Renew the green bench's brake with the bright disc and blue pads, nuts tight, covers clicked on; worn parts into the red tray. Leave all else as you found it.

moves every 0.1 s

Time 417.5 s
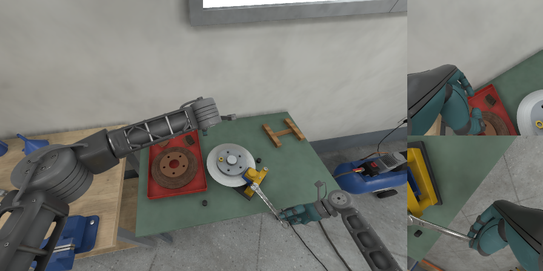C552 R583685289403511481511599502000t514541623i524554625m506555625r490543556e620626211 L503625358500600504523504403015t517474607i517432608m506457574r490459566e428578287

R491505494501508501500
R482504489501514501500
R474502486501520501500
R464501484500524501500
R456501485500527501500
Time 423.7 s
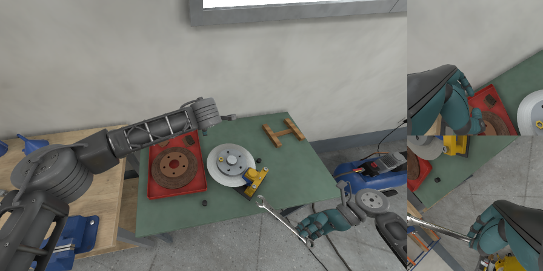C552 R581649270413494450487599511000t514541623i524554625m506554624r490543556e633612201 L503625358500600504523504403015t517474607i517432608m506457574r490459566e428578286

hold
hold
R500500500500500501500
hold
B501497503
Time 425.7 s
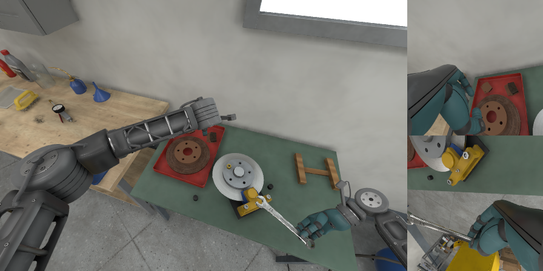C552 R581649269413494451487599511000t515541623i524554625m506554624r490543556e633612201 L503625358500600504522504403015t517474607i517432608m506457574r490459566e428578287

hold
hold
hold
hold
hold
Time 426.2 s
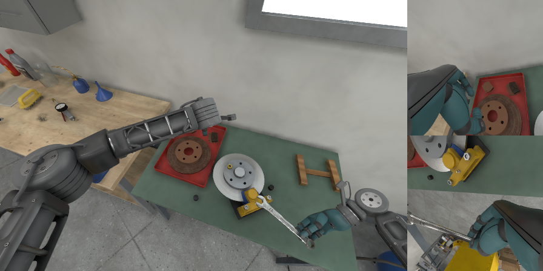C552 R581649270413494451487599511000t515541623i524554625m506554624r490543556e633612201 L503625358500600504523504403015t517474607i517432608m506457574r490459566e428578286

hold
hold
R500500500
R500504500e500505500 L500505500e500505500
R500512500e500512500 L500512500e500512500
R500520500e500519500 L500520500e500519500
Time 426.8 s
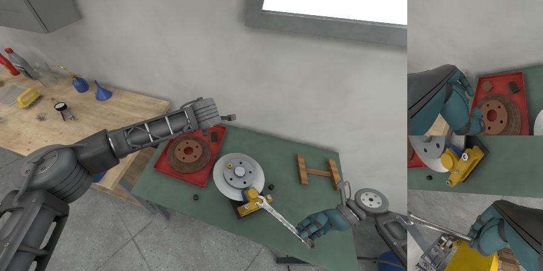C552 R581649270413494451487599511000t515541623i524554625m506554624r490543556e633612201 L503625358500600504523504403015t517474607i517432608m506457574r490459566e428578286

R500525500e499523500 L500525500e500523500
R500526500e498524500 L500527500e500525500
R500521500e499521500 L500522500e500521500
R500519500e500519500 L500519500e500519500
R500518500e501519500 L500518500e500519500
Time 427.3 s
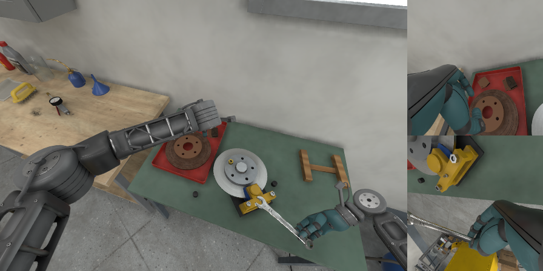C552 R581651270413494451487599511000t515541623i524554625m506554624r490543556e632613201 L503627358500600504523504403015t517474607i517432608m506457574r490459566e428579286

R500516500e501519500 L500516500e500519500
R500510500e502514499 L500509500e500513500
hold
L500500501
hold
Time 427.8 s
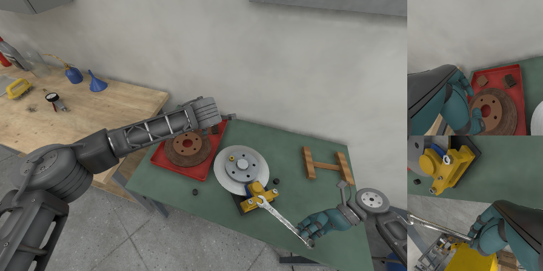C552 R581649270413494451487599511000t515541623i524554625m506554624r490543556e633612201 L503624358500600504523504403015t517474607i517432608m506457574r490459566e428578287

hold
hold
R515502504499501497500
R531504508498502494500
R544504511498503492500
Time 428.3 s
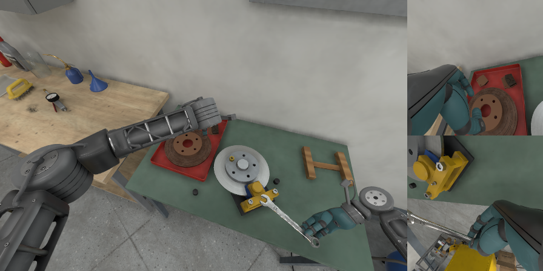C552 R587650271412497452491599509000t515541623i524554625m506554624r490543556e634610202 L503625358500600504523504403015t517474607i517432608m506457574r490459566e428578287

R550506513497504491500e507486513
R553508513496505490500e507485517
R550510513496505489500e503490517
R531520508498503492500
R511527503499501495500
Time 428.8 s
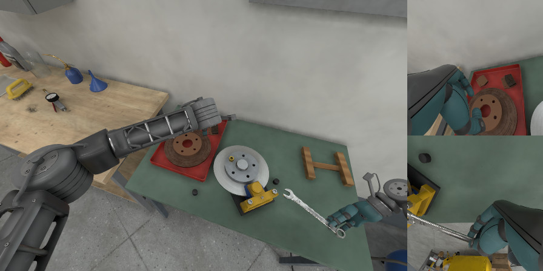C552 R612657278409510459509600503000t515541623i524554625m506554624r490543556e635606210 L503625358500600504523504403015t517474607i517432608m506457574r490459566e428578286

R500520499499500498500
R499507500
hold
hold
hold
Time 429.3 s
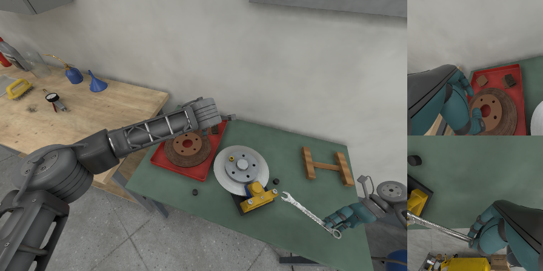C552 R612662278410511459511599502000t515541623i524554625m506554624r490543556e634608211 L503625358500600504523504403015t517474607i517432608m506457574r490459566e428578286

hold
R500499500
R499499500
hold
hold
hold
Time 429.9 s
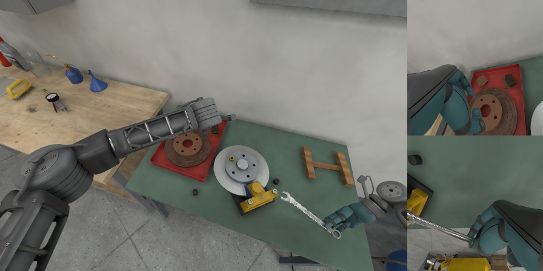C552 R612662278410511459511599502000t515541623i524554625m506554624r490543556e634608211 L503625358500600504523504403015t517474607i517432608m506457574r490459566e428578286

R500504503501499503500
R500506505501497506500m499481489
R499504504
hold
hold
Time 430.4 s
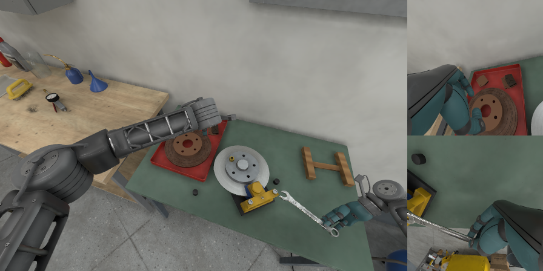C552 R612663279410507457506600503000t515541623i524554625m506554624r490543556e632610215 L503625358500600504523504403015t517474607i517432608m506457574r490459566e428578286

hold
hold
R499500501
R498502502500499500500
R496502503
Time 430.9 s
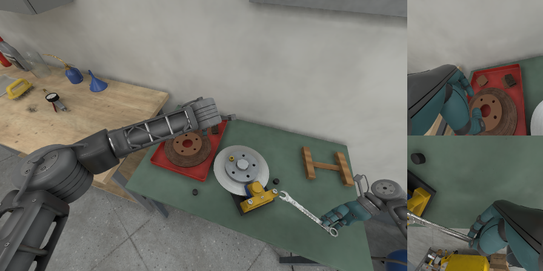C552 R611664280411507456506600503000t515541623i524554625m506554624r490543556e632611215 L503625358500600504523504403015t517474607i517432608m506457574r490459566e428578286

R495502503501499501500
R496502503
R496501503500500500500
R496500503
R496500503
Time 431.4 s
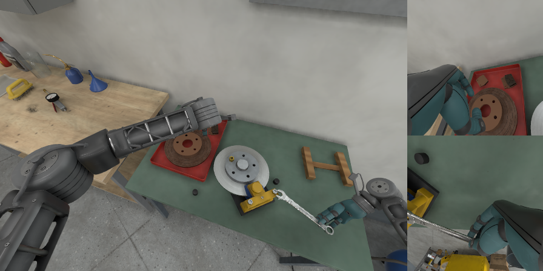C552 R609664281411507455506600503000t515541623i524554625m506554624r490543556e631612216 L503625358500600504523504403015t517474607i517432608m506457574r490459566e428578286

R497500504500499500500
R499500505500497500500e499499509
R501500506501496501500e499497511
R502499506501497501500e499496511
R502499506500497500500e498497511
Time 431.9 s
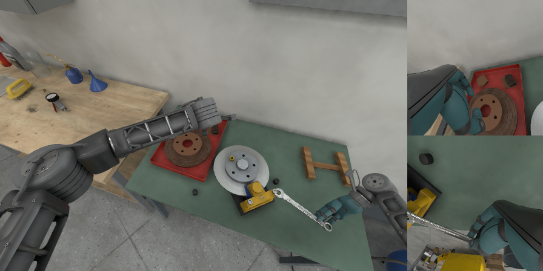C552 R609664284413507451505600504000t515541623i524554625m506554625r490543556e630611221 L503625358500600504523504403015t517474607i517432608m506457574r490459566e428578286

R502500506500497500500e498497512
R500500505500497500500e498497510
R499500504500497500500e499497508
R498500504e499498506
R497500503
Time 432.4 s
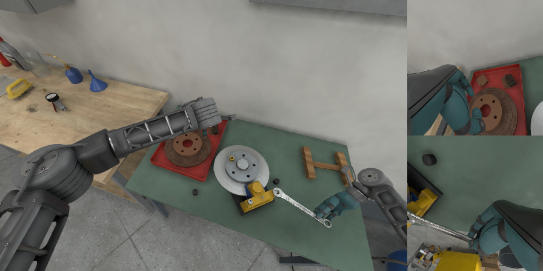C552 R608664286415507447506600504000t515541623i524554625m506554625r490543556e629609226 L503625358500600504523504403015t517474607i517432608m506457574r490459566e428578286

R495500502
R494501501
R496500501501501500500
R498500501
hold
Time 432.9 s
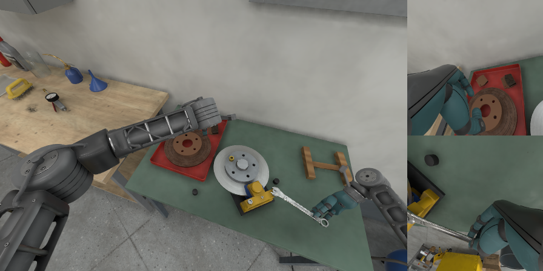C552 R607665287415507448506600504000t515541623i524554625m506554625r490543556e629610226 L503625358500600504523504403015t517474607i517432608m506457574r490459566e428578287

hold
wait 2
Re496507500
Re493511500
R497501498500501500500e495511494
R495503495501505498500e501507483
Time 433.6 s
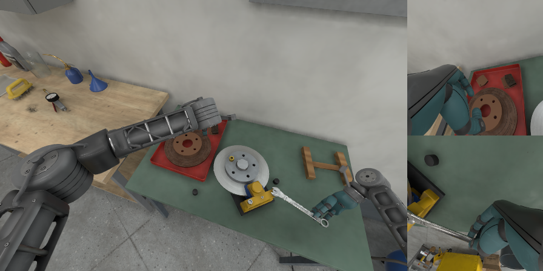C552 R606665286415508448506600504000t515541623i524554625m506554625r490543556e627613224 L503625358500600504523504403015t517474607i517432608m506457574r490459566e428578287

R491504489502511497500
R485503482501517499500
R479501477500521500500
R476500479500522500500
R475499482501521500500
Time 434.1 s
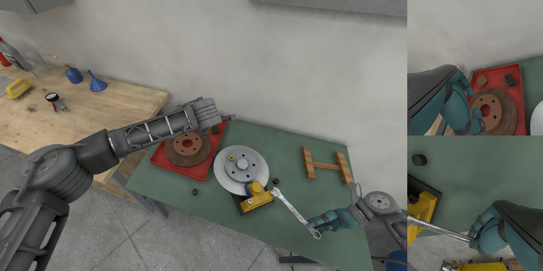C552 R598666278403511477510599503000t514541623i523553625m506554625r490543556e634610201 L503625358500600504523504403015t517474607i517432608m506457574r490459566e428578287

R474500484501521501500
R470500486500522501500e499491456
R468500488500523501500e489504453
R464501490501525500500e483508451
R459501492501529500500e480505452
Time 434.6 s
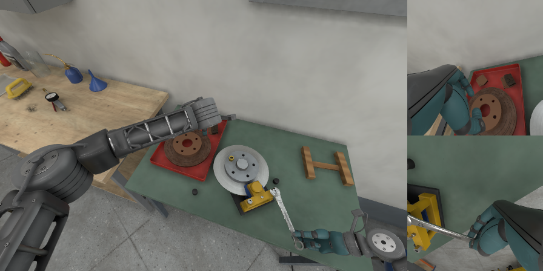C552 R583666271402510519510599498000t514541623i523553625m506554625r490543556e632606176 L503625358500600504523503403015t517474607i517432608m506457574r490459566e428578287

R455500496500531500500e479503457
R454501501500532500500e479506467
R455501505501530500500e475515475
R458499510501527500500t506539477i493474485m499480488e463530478
R460499513501526500500
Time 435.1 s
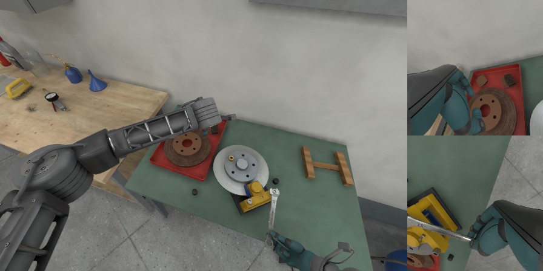C552 R562666272427510568507599493000t514541623i524553625m506554625r490543556e619612158 L504625358500600504523504403015t517474607i517432608m506457574r490459566e428578287

R462500516501525500500
R465500519500523500500
R471499519500519500500e418537495
R478499516500514500500e435524500
R485499512e463513504
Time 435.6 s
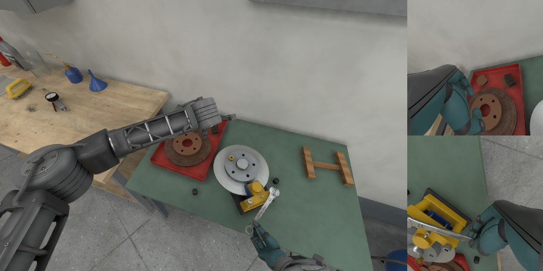C552 R550666279458510590503600491000t515541623i525554625m506554625r490543556e581631150 L503625358500600504523504403015t517474607i517432608m506457574r490459566e428578287

Re485507505
hold
hold
R497500503500498500500
R500500501500497500500e504499500
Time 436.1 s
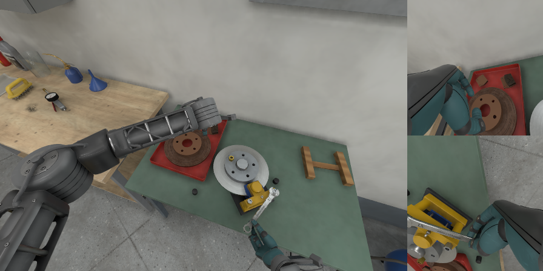C552 R549665280459510591503600491000t515541623i525554625m506554625r490543556e579632150 L503625358500600504523504403015t517474607i517432608m506457574r490459566e428578287

R503500499500496500500e503498499
R504500497500496500500e504498498
R503501498500497499500e503499499 L500500500
hold
hold
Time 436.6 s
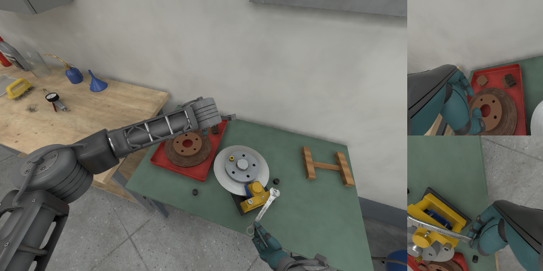C552 R551665278455510589503600491000t515540623i524553625m506554625r490543556e581631149 L503625358500600504522504403015t517474607i517432608m506457574r490459566e428578287

hold
R500500500
R499500498
R498500497
R498500495
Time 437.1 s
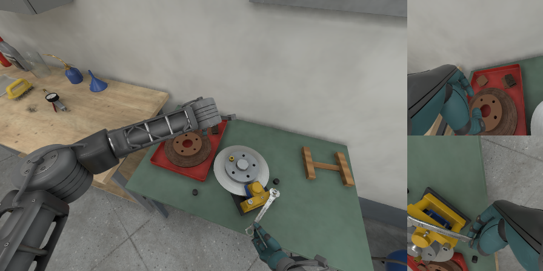C552 R551665278455510589504600491000t515540623i524553625m506554625r490543556e580630148 L503625358500600504523504403015t517474607i517432608m506457574r490459566e428578286

R498500495
R498500495
R497500496
hold
hold
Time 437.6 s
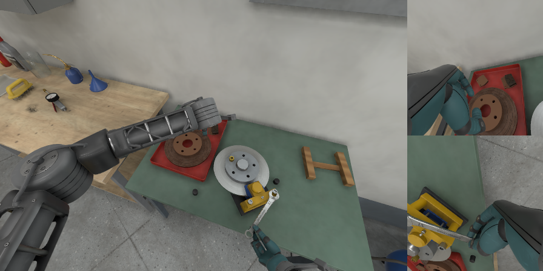C552 R550665276455510589504600491000t515540623i524553625m506554625r490543556e580629146 L503625358500600504523504403015t517474607i517432608m506457574r490459566e428578286

hold
R498496494502500500500
R496492490504500501500
R495490488
R496488491
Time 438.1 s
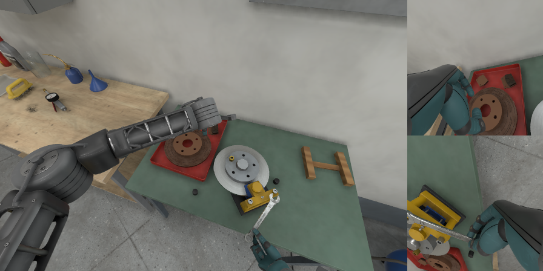C552 R548662272454506589503600494000t515540624i524553625m506554624r490543556e579625142 L503625358500600504522504403015t517474607i517432608m506457574r490459566e428578287

R497491496
hold
hold
hold
R513496498501498500500e508496498
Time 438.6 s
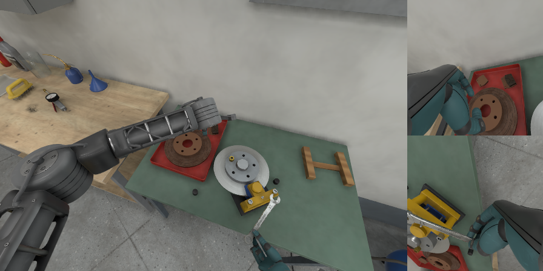C552 R548660271454506589502600494000t515540624i524553625m506554624r490543556e578624141 L503625358500600504523504403015t517474607i517432608m506457574r490459566e428578286

R527492495501495500500e523489497
R539489493500491500500e549480500
R545487493500488500500e567469505
R547487494500483499500e564466510
R545487496500479499500e540480512
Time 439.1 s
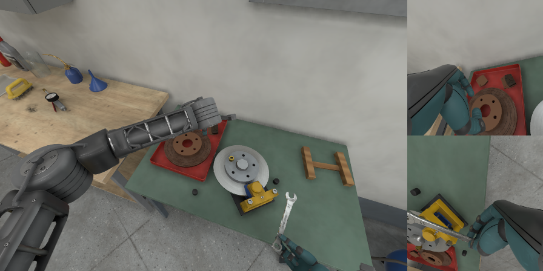C552 R570654267435507575505600494000t515540624i524553625m506554624r490543556e604612142 L503625358500600504522504403015t517474607i517432608m506457574r490459566e428578287

R540487497500476500500e518502516
R535488498500473501500e514514523
R532489499500472501500e526508531
R531491499500471500500
R525505500500473500500t505540475i493475485
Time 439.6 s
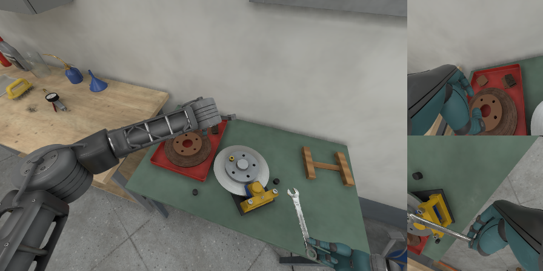C552 R587649265406508534507600497000t515540624i524553625m506554624r490543556e618612156 L503625358500600504523504403015t517474607i517432608m506457574r490459566e428578286

R517522501500476500500
R509530501500482500500
R504529501500490500500
R500519500500496500500i493474484m499482488
R499508499
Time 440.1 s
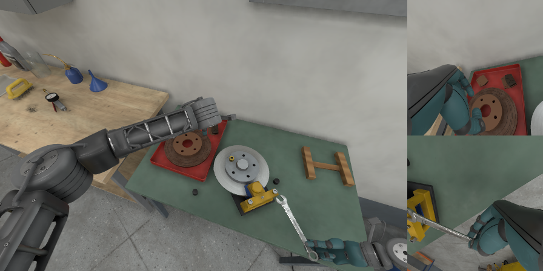C552 R590662264401507511507600498000t515540624i524553625m505553624r490543556e626613170 L503625358500600504523504403015t517474607i517432608m506457574r490459566e428578287

hold
R500500500
hold
R500501501501500501500
R500503503502499503500
R500504504502499503500
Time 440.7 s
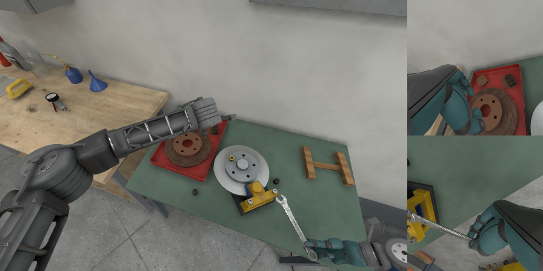C552 R590662264401505511505600499000t515540624i524553625m505553624r490543556e626614171 L503625358500600504523504403015t517474607i517432608m506457574r490459566e428578287

R501504504502499503500
R500503504
R498502504501500501500
R498502505
R498502505
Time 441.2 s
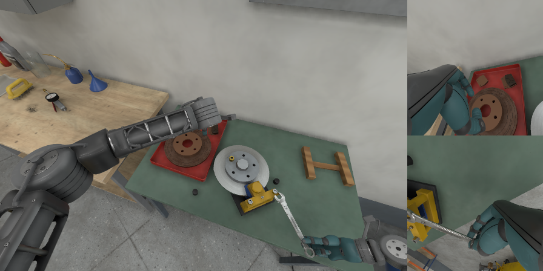C552 R590664267401502510502600501000t515540624i524553625m505553624r490543556e625616173 L503625358500600504523504403015t517474607i517432608m506457574r490459566e428578287

R499500505
R500500505501499500500
R501500504501498500500
R503499504500497500500
R504499504500497500500
